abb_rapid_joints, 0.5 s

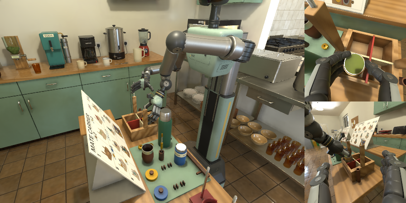R joints -21 36 13 111 -53 28 115, 448 -199 188, 50 87 -3, 87 -50 -1, 126, tips 0 -75 145, 23 74 147, 0 74 147, -23 74 147. L joints 103 -12 -133 109 -72 -32 -45, 513 29 109, 64 16 -75, 20 -98 -4, 47, tips 0 31 145, 23 -19 144, 0 -33 147, -23 -33 147. Torso joints 772. Base. Camera 851 810 682, -38 -79 -48, -90 43 0
T_ROB_R: MoveAbsJ [-20.7,35.6,13.0,111.4,-53.1,27.5,115.2], vmax, fine, tool0;
T_ROB_R: g_MoveTo 126.1;
T_ROB_R: Set_thumb [0.0,-75.3,145.1];
T_ROB_R: Set_index [23.0,73.6,146.7];
T_ROB_R: Set_middle [0.0,73.6,146.7];
T_ROB_R: Set_ring [-23.0,73.6,146.7];
T_ROB_L: MoveAbsJ [102.7,-11.7,-133.3,108.6,-71.8,-31.9,-45.5], vmax, fine, tool0;
T_ROB_L: g_MoveTo 46.7;
T_ROB_L: Set_thumb [0.0,31.1,144.7];
T_ROB_L: Set_index [23.0,-19.1,144.0];
T_ROB_L: Set_middle [0.0,-33.3,146.7];
T_ROB_L: Set_ring [-23.0,-33.3,146.7];
Set_torso [771.9];
Set_base [0.0,0.0,0.0];

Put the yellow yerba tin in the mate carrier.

T_ROB_L: MoveAbsJ [102.6,-11.8,-133.4,108.5,-71.8,-31.8,-45.5], vmax, fine, tool0;
T_ROB_L: g_MoveTo 54.4;
T_ROB_L: Set_thumb [0.0,36.0,144.8];
T_ROB_L: Set_index [23.0,-23.9,144.0];
T_ROB_L: Set_middle [0.0,-37.5,146.8];
T_ROB_L: Set_ring [-23.0,-38.2,146.8];
Set_base [0.1,0.0,0.0];
